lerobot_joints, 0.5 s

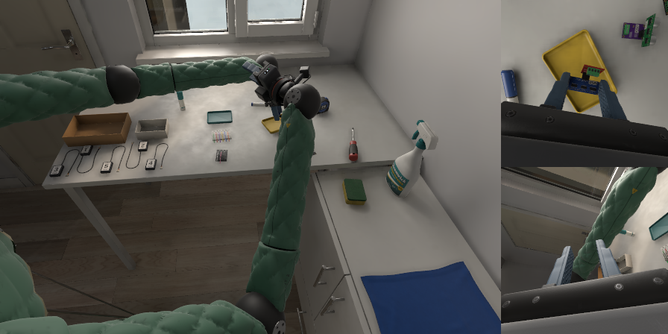R joints 39 16 -22 100 -89 60 -162, 844 20 357, 20 98 -6, 47 -15 -87, 36. L joints 70 13 -67 43 -107 73 -37, 1077 78 57, 14 -25 -96, -89 -46 -1, 44. Torso joints 782. Camera 309 -467 746, 50 45 -74, 68 -74 1
{"right_j1.pos": 38.8, "right_j2.pos": 15.9, "right_j3.pos": -22.2, "right_j4.pos": 99.8, "right_j5.pos": -88.6, "right_j6.pos": 60.4, "right_j7.pos": -161.8, "right_grip.pos": 33, "left_j1.pos": 69.6, "left_j2.pos": 12.7, "left_j3.pos": -67.2, "left_j4.pos": 43.2, "left_j5.pos": -107.3, "left_j6.pos": 72.9, "left_j7.pos": -37.4, "left_grip.pos": 40, "t1.pos": 781.7}

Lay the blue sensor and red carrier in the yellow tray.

{"right_j1.pos": 38.9, "right_j2.pos": 15.8, "right_j3.pos": -22.3, "right_j4.pos": 99.7, "right_j5.pos": -88.8, "right_j6.pos": 60.3, "right_j7.pos": -161.7, "right_grip.pos": 33, "left_j1.pos": 69.7, "left_j2.pos": 12.7, "left_j3.pos": -67.1, "left_j4.pos": 43.1, "left_j5.pos": -107.2, "left_j6.pos": 72.9, "left_j7.pos": -37.5, "left_grip.pos": 31, "t1.pos": 781.7}
